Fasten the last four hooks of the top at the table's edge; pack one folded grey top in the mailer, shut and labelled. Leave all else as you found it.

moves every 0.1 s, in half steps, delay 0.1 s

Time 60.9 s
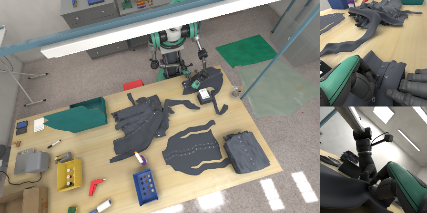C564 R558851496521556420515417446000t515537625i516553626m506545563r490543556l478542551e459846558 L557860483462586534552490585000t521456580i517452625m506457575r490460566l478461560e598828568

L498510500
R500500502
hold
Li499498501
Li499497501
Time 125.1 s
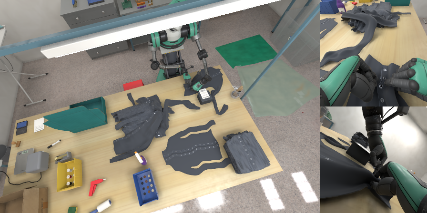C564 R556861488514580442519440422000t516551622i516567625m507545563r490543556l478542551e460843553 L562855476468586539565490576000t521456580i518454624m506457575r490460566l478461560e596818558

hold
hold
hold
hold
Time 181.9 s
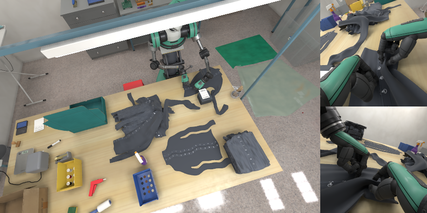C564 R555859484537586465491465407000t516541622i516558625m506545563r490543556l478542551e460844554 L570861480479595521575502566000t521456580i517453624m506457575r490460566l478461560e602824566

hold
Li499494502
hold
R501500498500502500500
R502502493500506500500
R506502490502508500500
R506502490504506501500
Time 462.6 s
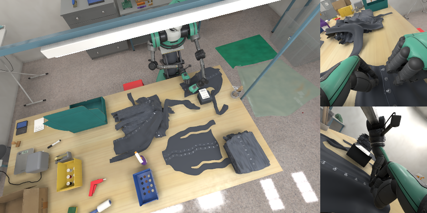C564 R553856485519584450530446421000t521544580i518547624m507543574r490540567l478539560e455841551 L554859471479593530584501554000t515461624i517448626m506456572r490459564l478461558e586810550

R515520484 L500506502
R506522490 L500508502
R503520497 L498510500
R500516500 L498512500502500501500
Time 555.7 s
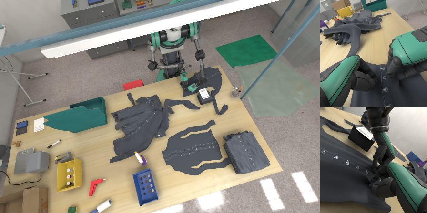C564 R546860490509597477524476406000t516542623i516561625m507545566r490541560l479540555e455838546 L552860474479593530584502554000t512458624i517451625m507455562r490457556l478459551e587815553

Rt499484501i499504500l500500504
Rt499486501m499500502r500500502
Rt500487501m499500502r500500501
Rt500489502i500499500m500500502
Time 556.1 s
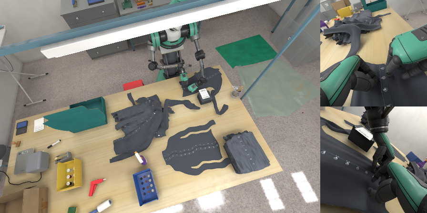C564 R546860490509597477524475406009t515531623i515565625m506544571r490540565l478539560e455838546 L552860474479593530584502554000t512458624i517451625m507455562r490457556l478459551e587815553

Rt500490502i500499500m500500502
Rm500500502
Rt499491502
hold
Rt499491503m500500501
hold
R500508500t500492502
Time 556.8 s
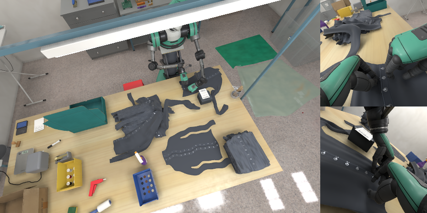C564 R546859490509597477524475406011t515528624i515565625m506544574r490540566l478539560e455838546 L552860474479593530584502554000t512458624i517451625m507455562r490457556l478459551e587815553

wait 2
R498500500
R499490504
R497482511498500499500
R496478517493500498500
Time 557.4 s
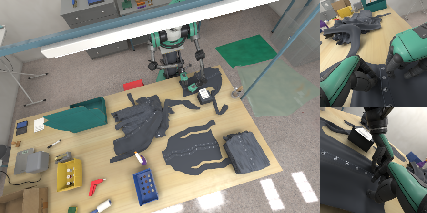C564 R546858490509597477524476406015t515525625i515565625m506544574r490540566l478539560e455838546 L552860474479593530584502554000t512458624i517451625m507455562r490457556l478459551e587815553

R493480522489500497500t500504499
R495486528487502497500t500507499
R495490530487502497500t500507499
R495490528487500497500e483504508
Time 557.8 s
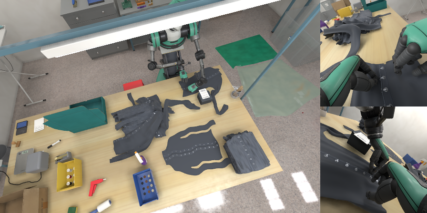C564 R545855494511595472523470407016t515523625i515565625m506544574r490540566l478539560e453839547 L552860474479593530584502554000t512458624i517451625m507455562r490457556l478459551e587815553

R495494520491500496500e484500504
hold
hold
hold
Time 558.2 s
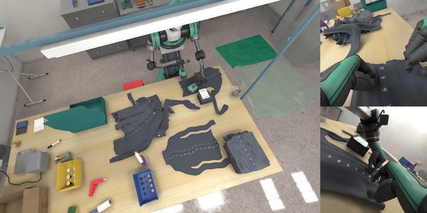C564 R544853499513593464522462410011t515528625i515565625m506544574r490540566l478539560e450840549 L552860474479593530584502554000t512458624i517451625m507455562r490457556l478459551e587815553

hold
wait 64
R507502504496500499500 L500504500
R515502511489500498500 L502494501
R518502516487500497500 L509492502
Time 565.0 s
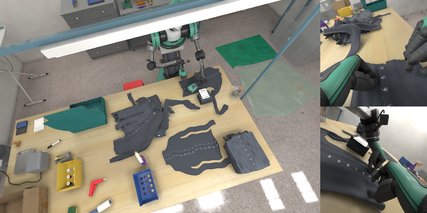C564 R544853499513592464522462410011t515528625i515565625m506544574r490540566l478539560e451840549 L552860474479593530584502554000t511458624i517451625m507455562r490457556l478459551e587815553

R519502518486500495500 L517492504
R517504519487500497500 L524494504t507480492
R516508517489502497500 L524496504
R511514510493500498500 L524498504
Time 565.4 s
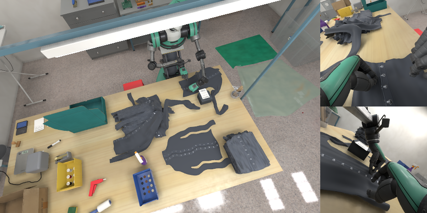C564 R548853501515589456521454414011t515528625i515565625m506544574r490540566l478539560e452841551 L554859475479593530584502554000t510457623i517451625m507455562r490457556l478459551e589816553

R505518505 L524502504
R500520500 L515508503t506495499i501505498m500500501r500500501
R500518502 L506514501t505499500i500501500m500501502r500501502l501500502
R500516500 L500516500t505498499i501504498m500501505r500502504l501501503
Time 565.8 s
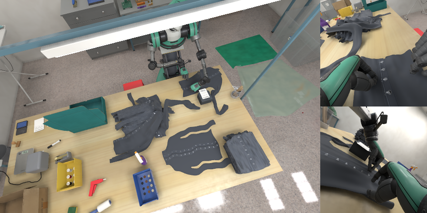C564 R550856503516587453520450416011t515528625i515565625m506544574r490540566l478539560e453842552 L559859475479593530584502554000t510457623i518451625m507455562r490457556l478459551e591816554

R498512500 L500514500t505490496i502513494l501501503
R500508500 L499514502t505482493i503522490m500500502r500500501
Lt505479492i503523489m500499498r500499498l500499499
R500504498 Lm500500497l500499498
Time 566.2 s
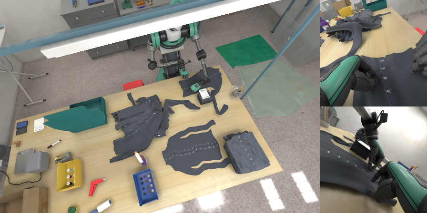C564 R550859503516587453520450416009t515530624i515565625m506544574r490540566l478539560e452842553 L559860475479593530584502554000t512457623i519451625m506456567r490459560l479460554e590815554

Lm500500497r500499498
L500514500m500500498r499499498l500500498
Rt500497500
Lm500499499
R500502498
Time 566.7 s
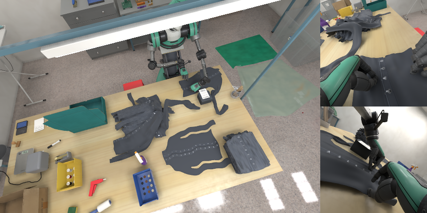C564 R550859503516587453520450416009t515531624i515565625m506544574r490540566l478539560e452842553 L559860475479593530584502554000t510457623i518452625m507455563r490457556l478459551e590815554

R499502502t499496501
R498502507
R498502509
R498502507t499496501
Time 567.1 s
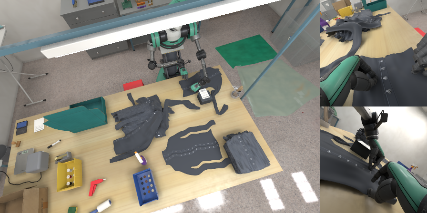C564 R549859504516587453520450416009t515530624i515565625m506544574r490540566l478539560e452843554 L559860475479593530584502554000t510457623i518452625m506455563r489457556l478459551e590815554

R498502507t499495501
R498502507 Ll500499500
R498502509
R499502506t499494501
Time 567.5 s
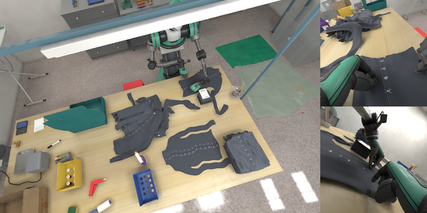C564 R549859506516587453520450416009t515530624i515565625m506544574r490540566l478539560e452843554 L559860475479593530584502554000t510457623i518452625m506455563r489457556l478458551e590815554

Rt499494502 Ll501500500
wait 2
Rt500494501
Rt500493501
hold
R500502498 L500512500
R495492495e496496491 L496500499
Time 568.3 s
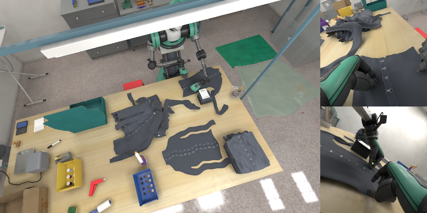C564 R549858507516587452520450416009t515530625i515565625m506544574r490540566l478539560e451843555 L559860475479593530584502554000t510456623i518452625m506455563r489457556l478458551e590815554

R487482491e491492488 L489488497
R478480485t500494500 L476488494
R469486481t500501499 L463490491
R460496481t500504499 L456498490
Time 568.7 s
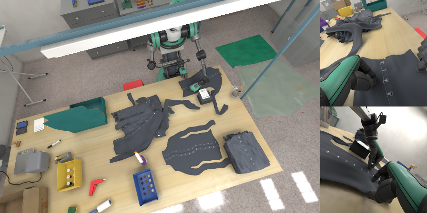C564 R546856505516587453520450416016t515524626i515565625m506544574r490540566l478539560e449842553 L557859475479593530584502554000t509456623i518453624m506455563r489457556l478458551e590815553

R460500479t500505499 L456498488
R460500479 L458500488
R462500478 L460502487t507505503i498491504m500501503r500501502l501501502
R472508486t500501500 L469508491t506507503i498488504m500502507r501502505l501502505
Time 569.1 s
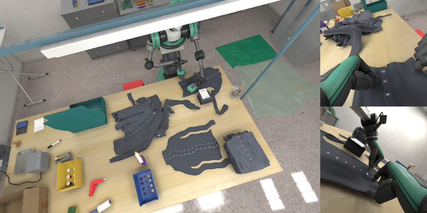C564 R539855501516587453520450416012t515528624i515565625m506544574r490540566l478539560e442840553 L548858472479593530584502554000t508450621i519461621m506455563r489457556l478458551e585814551

R481516490e479492499 L478516495t506502501i500493503r501502506l501502505
R491520496e489496498 L489518498r500501503
R496516499e496498501 L496516499t507498500i501502500m500500501l500500501
R499510504e499502504 Lt507491497i502510496m500500499r500500499l500500499
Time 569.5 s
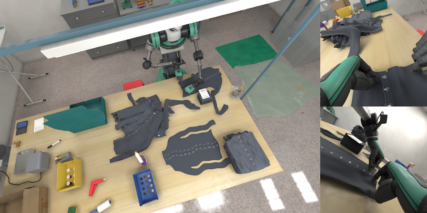C564 R534858499516587453520450416011t515529624i515565625m506544574r490540566l478539560e437838553 L544860471479593530584502554000t508452621i519457622m506457569r490459562l479460556e581812549

R498504509e499502504 Lt508485494i503515492m500500497r500499497l500499498
R497504511e497502505 Ll501499498
R497502511t500497501 Li503513492m500500497r500499497l501499498
R497502511 Li502511494m500500497r500499497l500499498
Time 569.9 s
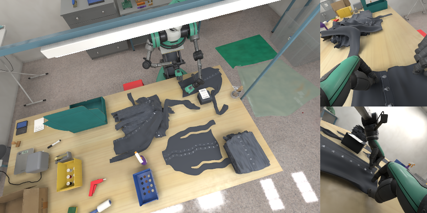C564 R534859501516587452520450416008t515531624i515565625m506544574r490540566l478539560e436839554 L544861471479593530584502554000t508450621i519462621m506456567r490458559l478459554e581812549

R497502511t500496501 Lt508487495l500500498
R498502507t500495501 Lm500500497l500499498
R499502502 Lm500499497
Rt499494501
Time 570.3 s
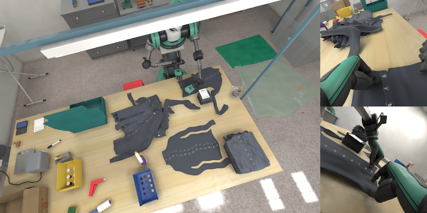C564 R533859503516587452520450416008t515531624i515565625m506544574r490540566l478539560e436839555 L544861471479593530584502554000t509449620i519462621m506456565r490457557l478459552e581812549

R500502500
Rt499494501 Lr499499499
Rt499493501
hold
Rt499493501
Rt499493501
hold
Rt499493501
hold
Rt499493501
hold
hold
Rt499493501
hold
hold
hold
Rt499492502
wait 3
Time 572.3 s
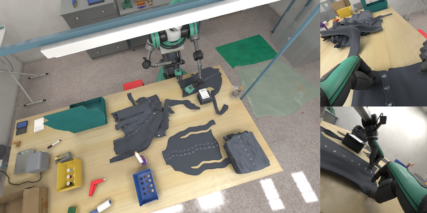C564 R533858503516587452520450416010t515529624i515565625m506544574r490540566l478539560e436839555 L544861471479593530584502554000t509449620i519462621m506454563r489457556l478458551e581812549

hold
hold
Rt499492501
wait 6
Rt499492500
hold
hold
hold
hold
hold
Rt499493502
hold
Rt499494502
hold
hold
hold
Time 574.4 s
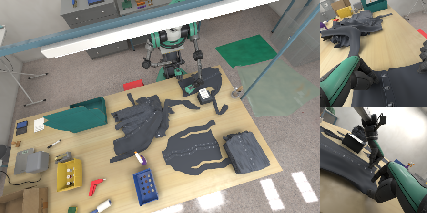C564 R533858503516587453520450416011t515529624i515565625m506544574r490540566l478539560e436839555 L544861471479593530584502554000t509449620i519462621m506454563r489457556l478458551e581812549

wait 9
Rt499494500
hold
hold
hold
hold
hold
hold
hold
Rt499494502
hold
hold
hold
hold
Rt500494501
hold
hold
hold
hold
hold
R500502498 L500506502
R500492498 L500484502502498500500t509478489i504519487m500501500r500500501
R500478498 L501456504502496500500t511472483i506525481
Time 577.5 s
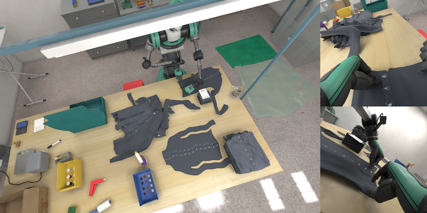C564 R533858503516587453520450416011t515529625i515565625m506544574r490540566l478539560e436839555 L544860471479593530584502554000t509449620i519462620m506454563r489457556l478458551e581812549

R495460495498500500500t499495500 L504422507500486500500t511472483i506525481r501500500e538514520
R488446493496498501500t500502499 L506402515498476499500i505522483r500500499
R477442483494496499500t500505499 L513400521493470498500t511476486
R472446476492494500500 L518410524491468498500t507506504i498488506e559526539
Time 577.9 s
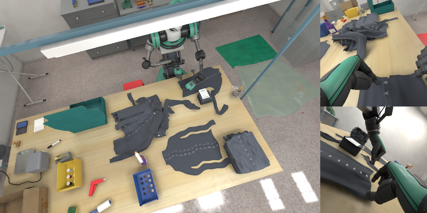C564 R532850502516586452521449417015t515525625i515565625m506544574r490540566l478539560e435838553 L544845472476594526577502563000t508444618i520468617m506454563r490457556l478458551e588815553

R466450469490494500500e458468481 L532430529485468499500t506508504i498486507e563528548
R466452469490494500500e455464482 L543450533480470501500t506512504i498483507m500501503r500501502l500501502
R464452470490494500500t500501500 L552460535477472499500t506510504i499487505m500501506r500502505l501502504
R463454474492494500500 L552464537477474499500t506508503i500489503m500501507r500502507l501502506
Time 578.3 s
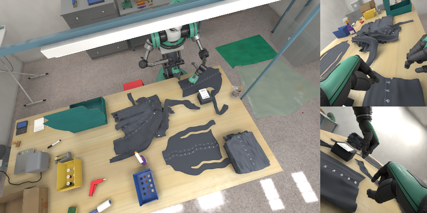C564 R526841496518583447524444420011t515528625i515565625m506544574r490540566l478539560e428832550 L550833477473596512564508577000t508450620i519460622m506455563r490457556l478458551e599821562

R461452475492494500500 L552462535475474500500t506506503i500491503m500501506
R458452473493494498500 L552464535475474500500t505502501i500495502
R457454476493496498500 L552464535475472498500i500494502m500500501r501500500
R457454476493498498500 L552464535477472497500t505503501i501495502m500500498r500500499l500500499
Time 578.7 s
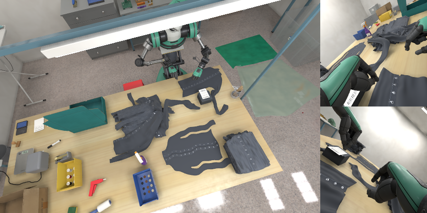C564 R518831491520580444527440425011t515529625i515565625m506544574r490540566l478539560e418824549 L560826483474596490549522584000t508452621i519457622m506457571r490459563l479460557e609827575

R457456477494498499500 L552464535477474499500r500500498
R457454477496498499500 L551466533475474500500t504504502i501494503m500500498l500500498
R455454478495498497500e453440509 L551468533475472498500
R455454476495498497500 L549466533477472497500
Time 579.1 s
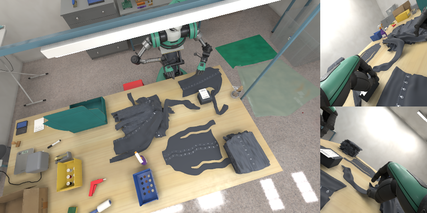C564 R509821485523577441528437428011t515529625i515565625m506544574r490540566l478539560e409815551 L572817489479592467530539587000t509452621i520457623m506456569r490459561l478460555e615830589

R455454476493496498500 L549464533477474497500t503504501i501495502m500500499
R457456477493496498500 L549466533475474500500
R457456477 L551468533475472500500i501495502
R455456478496498499500 L549468533475472500500
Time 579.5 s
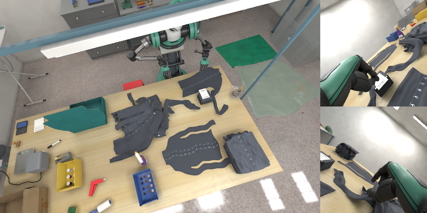C564 R500811480526574438528433431011t515529625i515565625m506544574r490540566l478539560e400802554 L582810495488585448515553583000t509452621i520456623m506456568r490459561l478460555e617832602

R455456476493498498500 L549466531477472497500e477526549
R460460479493498498500 L549468531477474497500t502503501
R467466483 L542472527479476499500
R476474487498498499500 L534478521483480498500
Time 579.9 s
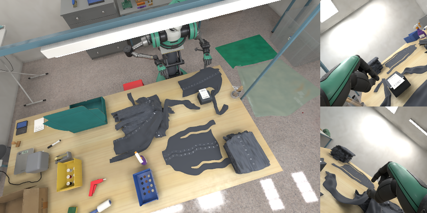C564 R492803476528572436528430434011t515529625i515565625m506544574r490540566l478539560e394789559 L592803501499575434500566575000t509453621i521455624m506456568r490459561l478460555e613837612

R485484491 L519486512t502503501
hold
L500500500500500500500
hold
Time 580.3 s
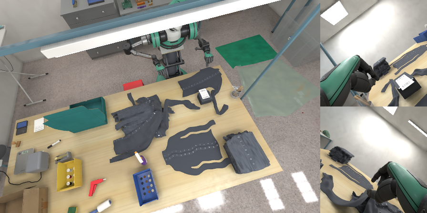C564 R489800475529571435528429435011t515529625i515565625m506544574r490540566l478539560e393783561 L596800503504571429496571571000t509453620i521454624m506456568r490459561l478460555e610839616

L500500500i501496501
hold
Li501496502
R500500502
hold
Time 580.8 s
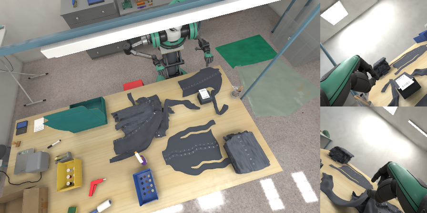C564 R489800475529571435528429435011t515529625i515565625m506544574r490540566l478539560e393784561 L596800503504571429496571571000t510454621i522451625m506456568r490459561l478460555e610839616

Lt501495499i501506498
Lt503481491i504520489r500499499
Lt506469482i506531479m500499498r500499498l500499499
Lt506475484i508525482m500500497r500499497l501499498
R500494500 L500494500t505488493i507507495m500500497l501499498
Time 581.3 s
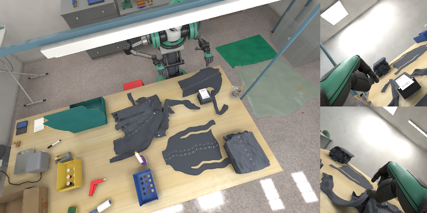C564 R489800475529571435528429435011t515529625i515565625m506544574r490540566l478539560e393784561 L596800503504571429496571571000t508446617i520465618m506456567r490459560l478460555e610839616

R499480502498500500500e500490502 L499480502498500500500t503499500i500496503m500500497r500499497l500499498e498484500
R499462502e501482506 L499464502t503507504i503486509l500500498e495466505
R499446504e502476508 L499446504t502514506i502481510m500500497r499499497l500500498e495448505
R499440504e505480505 L499440504m500501498r499499499l500499499e500444500
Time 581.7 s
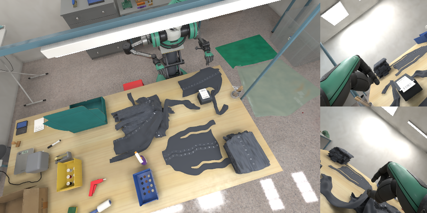C564 R489796475528570435528429436011t515529625i515565625m506544574r490540566l478539560e393782562 L596797503504570429496571570000t509445616i520465618m506454565r490458557l478459552e610836616

R500444502e505482505 L500444502t500520505i501486505m500502511r500502510l500502508e500446500
R501452498e507484504 L501452498t501513503m500502511e499448502
R501458498e507482504 L501458498t501506502i498497501l501502507e496450507
R500456500e508484506 L500458498t502501501i498501500e496450507
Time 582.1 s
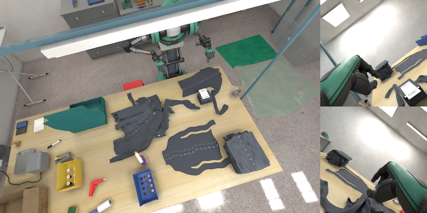C564 R489785475528570435528429436011t515529625i515565625m506544574r490540566l478539560e394778563 L596785503504570429496571570000t510465623i522446627m506457572r490459564l478461557e610825616

R500456500e510486506 L500456500t502498500i498502499e498450507
R500456500e510488506 L500458500t502497500i498502499e497450505
R500462498e512492507 L502462500t502497500e498454507
R500470498e515500509 L500470498e494456510
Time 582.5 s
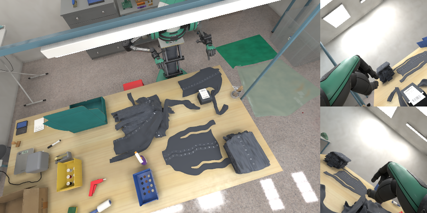C564 R489777475529570435528429436011t515529625i515565625m506544574r490540566l478539560e395774564 L596777503504570429496571570000t512465624i520449626m506457574r490459566l479461559e609815617

R501484498e517514510 L500484498t501498501i499497501e493468512
Re514518505 Lt501497500
R500504500 L500504500502500500500t501496500
R500502500 Lt501495500
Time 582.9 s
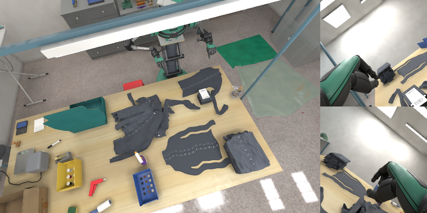C564 R489772475529571435529429435011t515529625i515565625m506544574r490540566l478539560e398776566 L596773503504570429496571570000t513463624i518450625m506457574r490459566l479461559e608808619

Lt501492498i501510497r500500499
Lt503477490i504525488m500500497r500500497l500500498
Ri500501500 Lt506465480i508537477
Rt500495501i500507502m500500505r500499502 Lt507464478i508537475m500500497r500500497l501500497
